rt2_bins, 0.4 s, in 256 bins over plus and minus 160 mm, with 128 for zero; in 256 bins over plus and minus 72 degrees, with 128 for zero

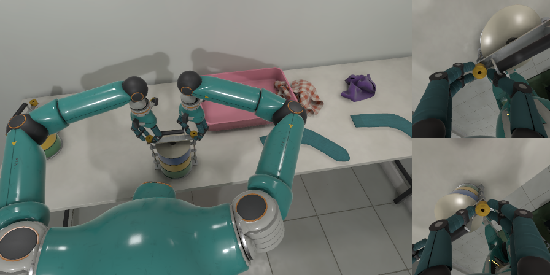R 436 -141 210, 0 0 -100, -60 -80 1, 21, tips 0 -19 145, 12 19 146, -12 18 146. L 436 12 211, 1 -1 -100, -59 -81 1, 21, tips 0 18 145, 12 -19 146, -12 -20 146. Base. Camera -156 -99 987, 58 -9 -81, -15 -99 0

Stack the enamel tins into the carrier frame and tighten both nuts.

0 129 127 128 128 128 53 250 128 131 126 128 126 127 128 125 127 127 128 127 129 127 53 248 128 127 127 128 130 127 128 129 128 128 128 128
